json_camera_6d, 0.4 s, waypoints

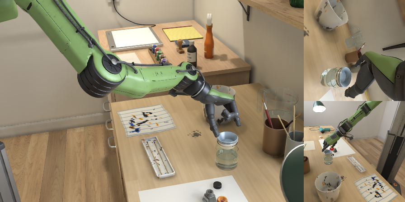R 233 82 1097, 34 94 2, 82 -30 49, 53, tips 15 1 124, 15 93 125, 6 44 74, -10 40 66. Camera 722, -6 -89 -45
{"arm": {"position": [0.233, 0.082, 1.097], "rotation": [-0.464, 0.152, 0.873, 0.819, -0.303, 0.488], "gripper": 0.053, "thumb": [0.015, 0.001, 0.124], "index": [0.015, 0.093, 0.125], "middle": [0.006, 0.044, 0.074], "ring": [-0.010, 0.040, 0.066]}}

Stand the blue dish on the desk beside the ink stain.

{"arm": {"position": [0.234, 0.108, 1.109], "rotation": [-0.526, 0.177, 0.832, 0.765, -0.330, 0.553], "gripper": 0.053, "thumb": [0.015, 0.000, 0.124], "index": [0.015, 0.093, 0.125], "middle": [0.006, 0.044, 0.074], "ring": [-0.010, 0.040, 0.066]}}
